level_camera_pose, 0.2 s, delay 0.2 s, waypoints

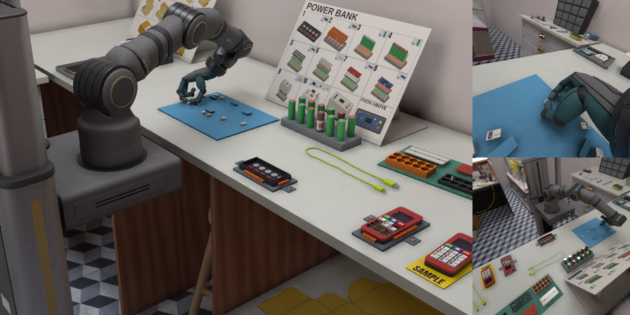R -134 632 1648, -22 87 -43, -89 0 45, 0, tips 15 29 90, 15 47 92, 6 37 58. Base. Camera 640, 0 44 90, 100 0 0
R466658662478587457411500545000t500500500i500500500m500500500 B500500500

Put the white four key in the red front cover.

R467652662478587457411500545000t500503499i500497499 B500501500
